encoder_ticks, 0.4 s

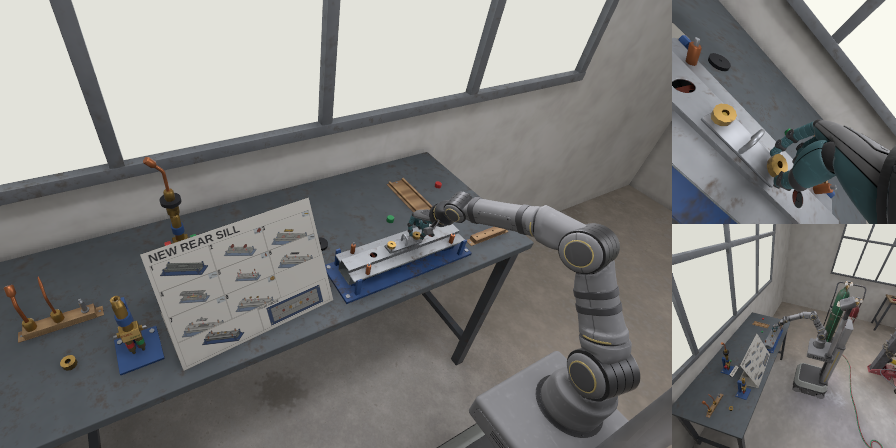R joints 10 31 20 86 -26 30 23, 619 47 98, 0 0 -100, 100 -2 0, 4, tips 2 28 105, 24 51 105, 6 38 59. Torso joints 456. Base. Camera -41 746 960, 63 -39 -67, -48 -88 7
2166,2399,2273,3025,1750,2384,2313,4,2,28,105,24,51,105,6,38,59,456,0,0,2048

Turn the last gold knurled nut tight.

2165,2399,2273,3024,1750,2384,2313,0,14,34,103,16,46,103,6,38,58,456,0,0,2048
